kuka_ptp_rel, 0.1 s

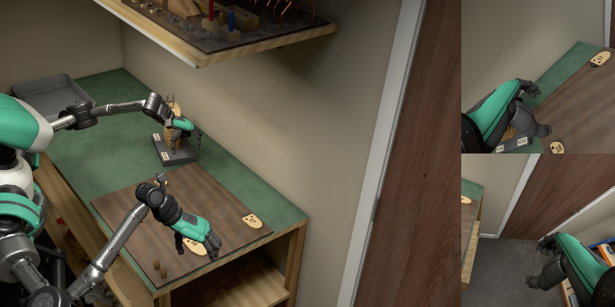R joints 81 69 -40 106 -114 96 -142, 524 -362 278, 1 0 -100, 98 -21 1, 61, tips 15 9 124, 21 85 126, 4 85 125, -12 86 122, -28 88 109. L joints 86 47 -59 96 52 -90 51, 611 224 203, 3 1 -100, -98 -20 -3, 72, tips 15 -3 124, 24 -90 125, 6 -90 126, -10 -41 66, -21 -39 59. Torso joints 226. Base. Camera 316 -1337 1248, 24 80 -56, 96 -26 3

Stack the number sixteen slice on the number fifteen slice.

R: GRIP(62.1)
L: PTP_REL {A1 -0.46, A2 -2.64, A3 -1.02, A4 0.35, A5 -1.92, A6 -1.21, A7 3.15}
L: GRIP(72.3)
